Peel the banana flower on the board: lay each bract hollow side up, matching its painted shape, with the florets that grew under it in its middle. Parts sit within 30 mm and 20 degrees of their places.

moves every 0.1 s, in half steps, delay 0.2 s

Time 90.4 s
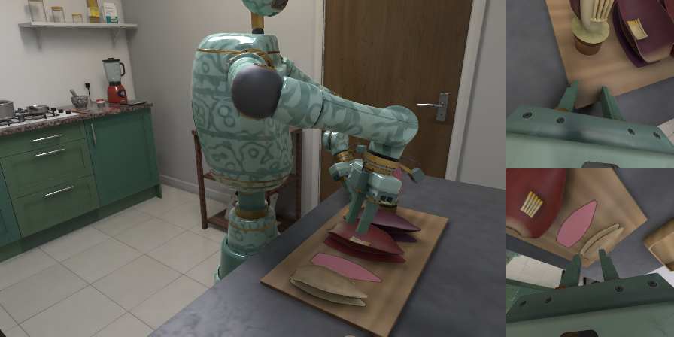C520 R551594416471595491529500404034e501519402 L584623510527576441409501459040e578560611

R525490546505464491500
R526490548505462491500
R526490548506462493500
R525490546506464493500
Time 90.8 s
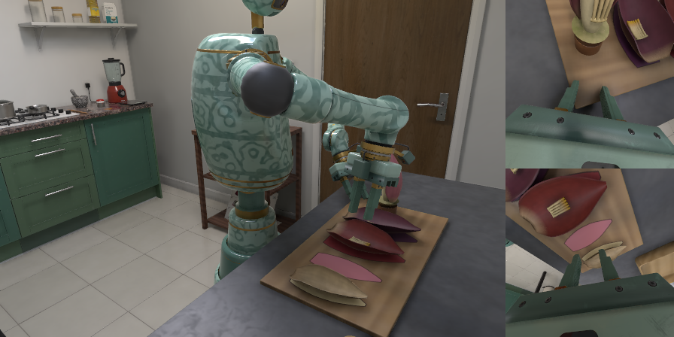C520 R556592427481597487555499416034e506518403 L584623510527576441409501459040e578560611

R525492546508464492500
R525492546508464494500
R523492547507464495500
R522492549507464495500
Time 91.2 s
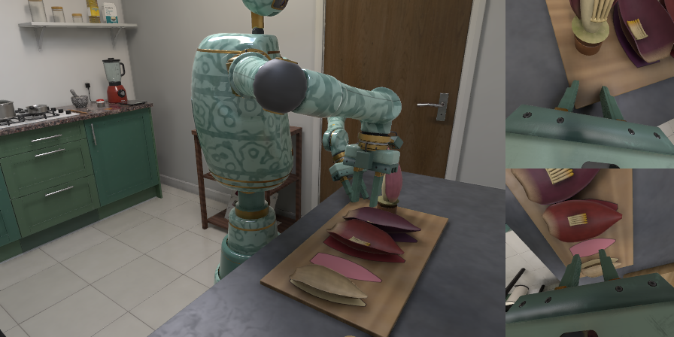C520 R562590437489599487576500435034e511517404 L584623510527576441409501459040e578560611

R518494551505462498500
R512496552504462498500
R508498553502462499500
R506500554502462499500
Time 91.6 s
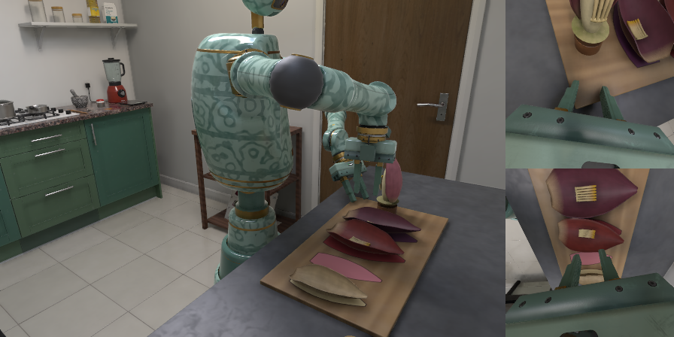C520 R565588448495599488591499459034e519516406 L584623510527576441409501459040e578560611

R506500554500462500500
R507500556500462500500
R507500556500464500500
R506500554501462502500
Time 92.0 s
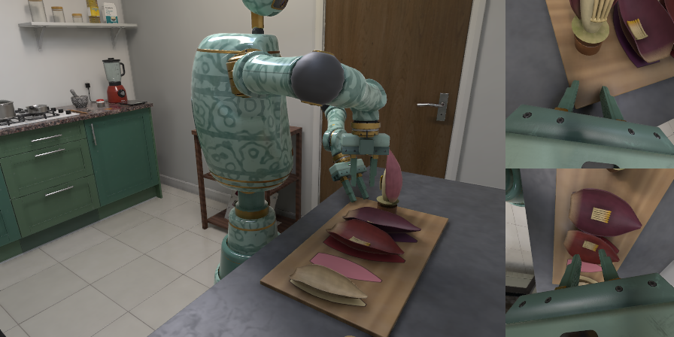C520 R567588460499599487599499487034e530515410 L584623510527576441409501459040e578560611

R506500554503462501500
R509500555502462499500
R511500554500462500500
R511500554500462500500
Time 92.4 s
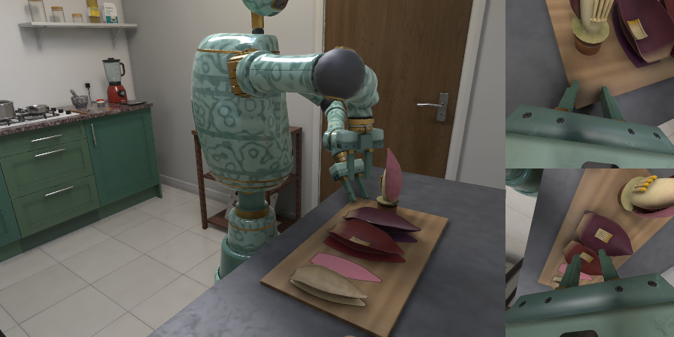C520 R569588472502599488599499515034e540514416 L584623510527576441409501459040e578560611

R513500553500462500500
R513500553500462500500
R513500553500464500500
R515500553500464500500
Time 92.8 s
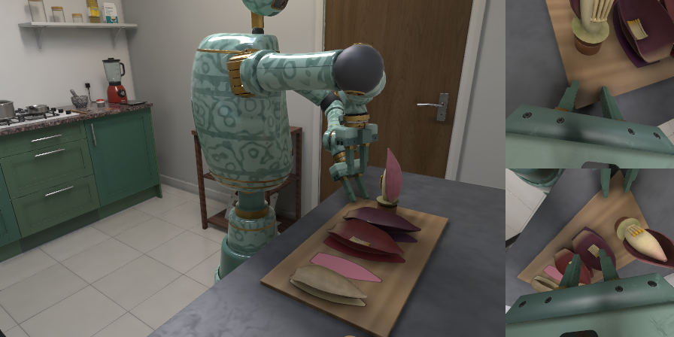C520 R571588484506599488590500543034e551513425 L584623510527576441409501459040e578560611

R526502543497466497500
R541504534490472491500
R555508521485478485500
R566510510480484480500
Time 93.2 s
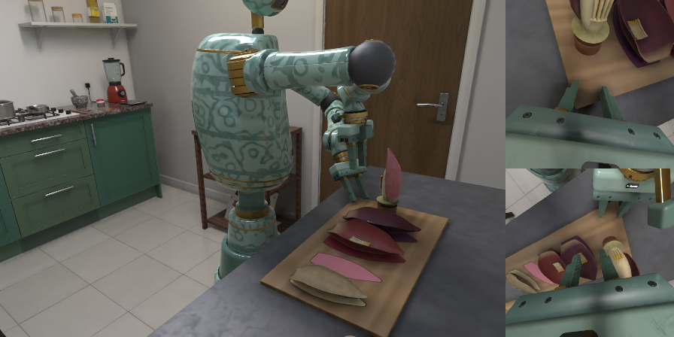C520 R577589494512598486577500564034e560511435 L584623510527576441409501459040e578560611

R557510505481490482500
R540506502488494488500
R522502501494498492500
R508500499
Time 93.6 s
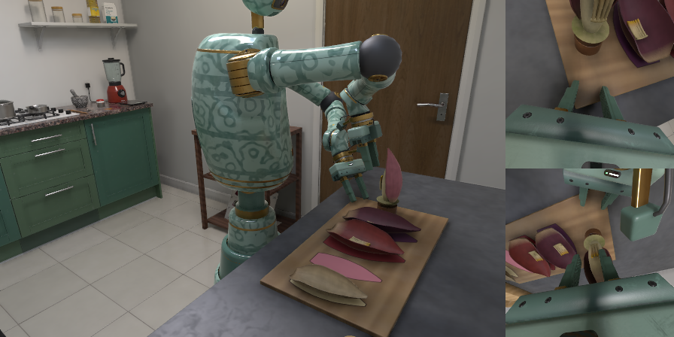C520 R589591496524594476570500571034e566509445 L584623510527576441409501459040e578560611

hold
hold
R505510498
R510522493
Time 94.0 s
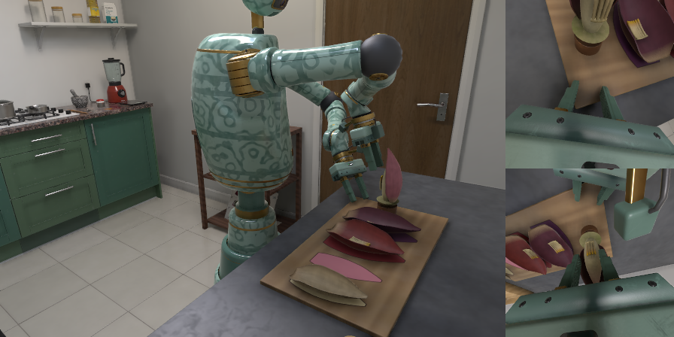C520 R590591496526593475570500571034e566509446 L584623510527576441409501459040e578560611

R511530491500498500500
R513534490
R509530491
R505520496
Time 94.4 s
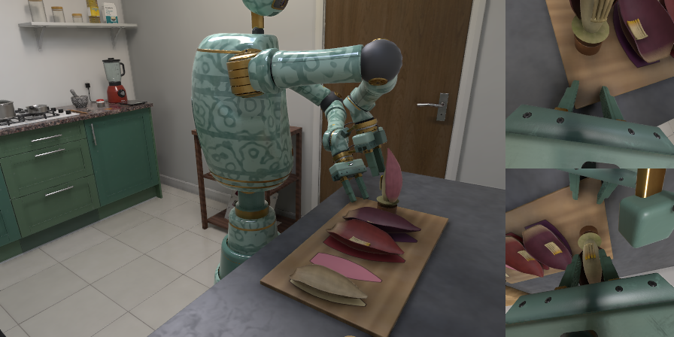C520 R592597494526593475570500572034e566513446 L584623510527576441409501459040e578560611

R502510499
hold
hold
R500498500500500500486
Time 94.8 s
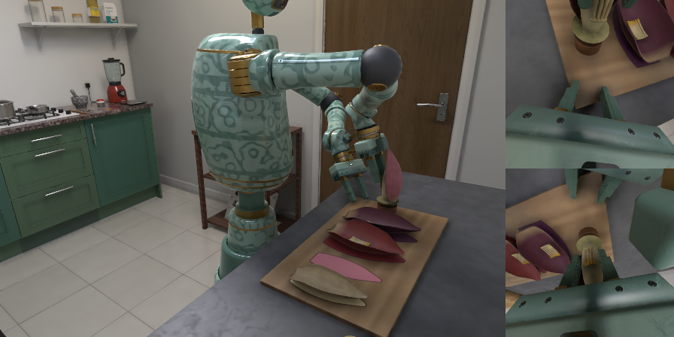C520 R593600494526593475570500572034e566515446 L584623510527576441409501459040e578560611

hold
hold
hold
R500500500
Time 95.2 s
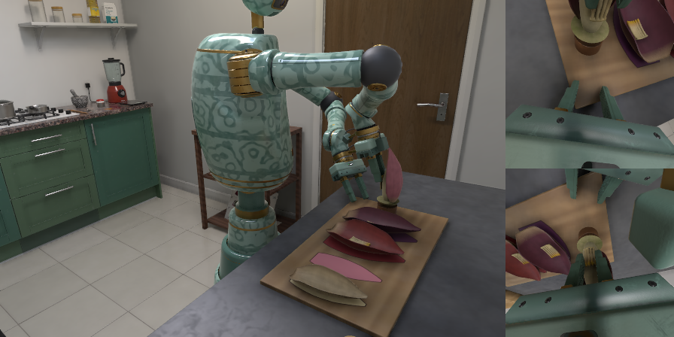C520 R593600494526593475570500572021e566515446 L584623510527576441409501459040e578560611

R496500502
R493500505
R490500511497500499500
R485500515497500497500
R480496515500500500500
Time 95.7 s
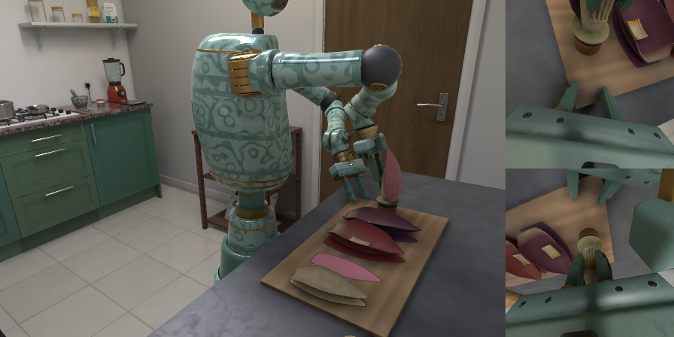C520 R592600495527593474570500571021e567514447 L584623510527576441409501459040e578560611

R480492513504500505500
R483488510509500509500
R485488506511500510500
hold
